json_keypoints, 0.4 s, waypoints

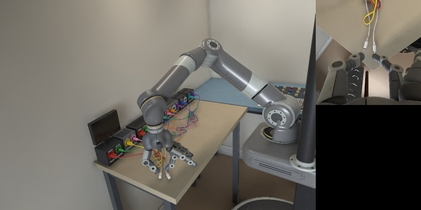R 376 417 65, 0 -1 -100, -69 -73 0, 21, tips 0 -23 176, 30 124 157, 0 21 178, -30 124 157. Base. Camera -143 940 653, 63 -67 -40, -76 -64 -13
{"arm": {"points": [375.6, 417.8, 185.2, 389.7, 431.8, 65.2, 361.8, 402.2, 65.3], "thumb": [0.0, -23.0, 175.6], "index": [30.3, 124.3, 157.0], "middle": [0.0, 21.0, 177.8], "ring": [-30.3, 124.4, 157.0]}, "base": [0.0, 0.0, 0.000]}

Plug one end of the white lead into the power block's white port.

{"arm": {"points": [374.2, 419.0, 175.1, 388.3, 433.6, 55.0, 359.9, 403.5, 55.1], "thumb": [0.0, -22.4, 175.6], "index": [30.3, 124.4, 156.9], "middle": [0.0, 21.5, 177.8], "ring": [-30.3, 124.3, 157.2]}}
